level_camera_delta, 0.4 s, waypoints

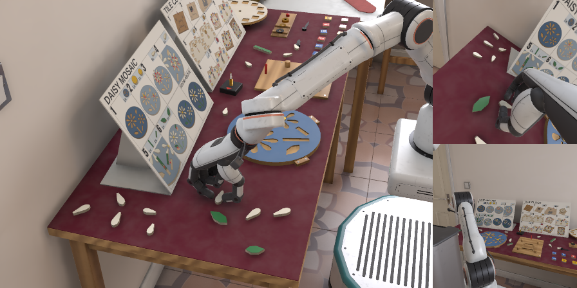R -21 966 1034, 11 99 -5, -88 12 46, 9, tips 25 44 154, 25 89 156, 9 61 105, -14 57 94, -31 56 85. Base. Camera 969, -2 61 79, 100 3 0

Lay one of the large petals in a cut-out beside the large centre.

R500503500500500500493t500504500i501492500m500501500r500500500l500500500
